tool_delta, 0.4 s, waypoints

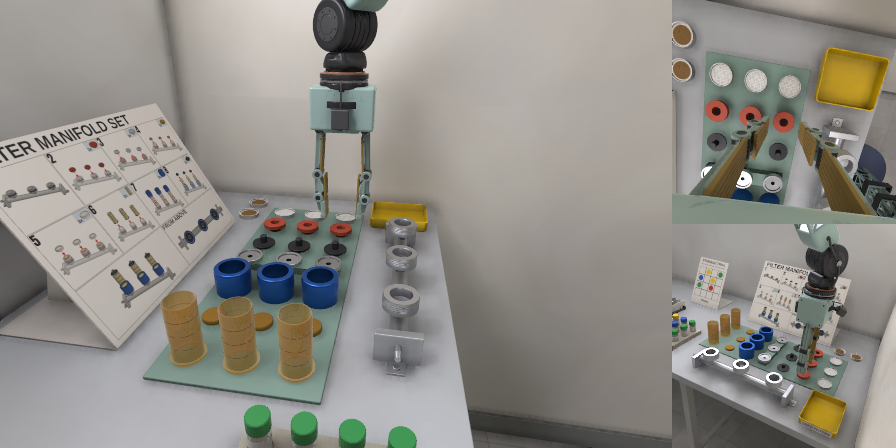R 17 314 755, 0 100 -1, 99 -1 -12, 60. Camera 389, 1 43 90, 100 -2 0

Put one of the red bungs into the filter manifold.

R501499532501501502500
